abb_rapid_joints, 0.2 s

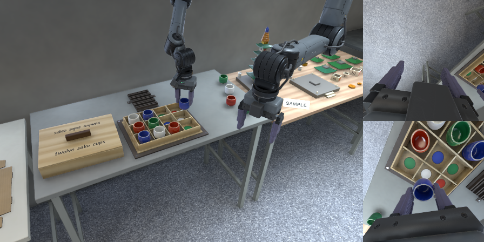R joints -11 31 -34 95 -40 -62 -122, 238 -206 119, 0 0 -100, 34 -94 0, 50. L joints -3 1 -8 101 7 -98 2, 415 207 268, 0 0 -100, 0 -100 0, 94. Torso joints 753. Base. Camera 1028 411 770, -62 -50 -61, -62 78 0
T_ROB_R: MoveAbsJ [-11.1,30.6,-33.5,94.7,-40.4,-61.5,-122.2], vmax, fine, tool0;
T_ROB_R: g_MoveTo 49.6;
T_ROB_L: MoveAbsJ [-2.6,1.4,-8.2,101.0,6.8,-98.3,1.5], vmax, fine, tool0;
T_ROB_L: g_MoveTo 94.0;
Set_torso [752.6];
Set_base [0.0,0.0,0.0];

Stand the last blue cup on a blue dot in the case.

T_ROB_R: MoveAbsJ [-6.4,28.2,-28.6,88.4,-46.0,-60.3,-124.0], vmax, fine, tool0;
T_ROB_R: g_MoveTo 39.8;
T_ROB_L: MoveAbsJ [-2.6,1.4,-8.2,100.9,6.8,-98.2,1.5], vmax, fine, tool0;
